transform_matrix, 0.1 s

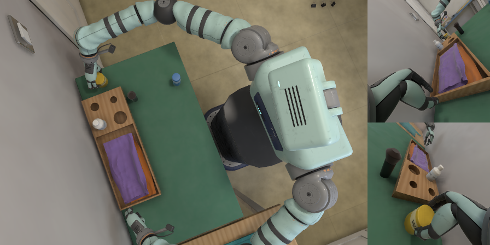R 599 -403 51, 0 0 -100, 58 81 0, 43, tips 13 10 105, 18 66 105, 3 65 105. L 637 131 73, 14 -24 -96, -47 84 -27, 7, tips 12 -26 105, 13 -53 105, 5 -37 63. Base. Camera 386 -3 1165, -4 -10 -99, -93 36 0
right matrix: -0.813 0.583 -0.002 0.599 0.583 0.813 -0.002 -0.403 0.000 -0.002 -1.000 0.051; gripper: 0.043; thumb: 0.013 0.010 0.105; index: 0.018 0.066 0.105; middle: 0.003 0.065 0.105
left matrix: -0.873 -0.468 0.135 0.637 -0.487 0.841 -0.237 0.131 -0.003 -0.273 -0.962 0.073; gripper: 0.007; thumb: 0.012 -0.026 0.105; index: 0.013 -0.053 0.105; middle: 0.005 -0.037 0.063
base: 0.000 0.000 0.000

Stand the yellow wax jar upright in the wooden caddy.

right matrix: -0.813 0.583 -0.002 0.599 0.583 0.813 -0.002 -0.403 0.000 -0.003 -1.000 0.061; gripper: 0.028; thumb: 0.014 0.027 0.102; index: 0.017 0.054 0.104; middle: 0.004 0.059 0.104
left matrix: -0.873 -0.468 0.136 0.637 -0.487 0.840 -0.238 0.131 -0.003 -0.274 -0.962 0.073; thumb: 0.012 -0.025 0.105
